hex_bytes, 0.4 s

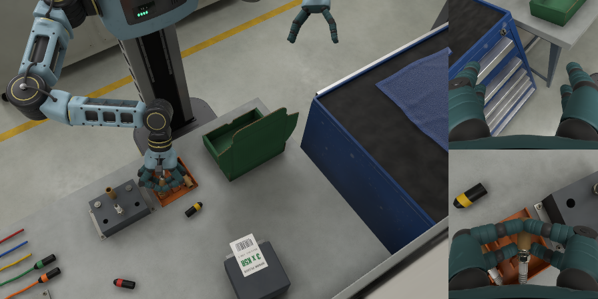R -210 898 413, -7 86 -50, -99 -13 -8, 0, tips 19 -7 108, 19 7 108, -19 15 109, -19 -14 109. L 236 796 866, -10 60 -79, -93 22 29, 112, tips 19 66 131, 19 -66 131, -19 -66 131, -19 66 131. Base. Camera 935, -4 86 51, 100 5 0

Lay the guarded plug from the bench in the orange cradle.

8297E784B8CF7D23B3FFF800800800800800800800800800800800800800800800800800800000800800800800800800800800800800800800800800800
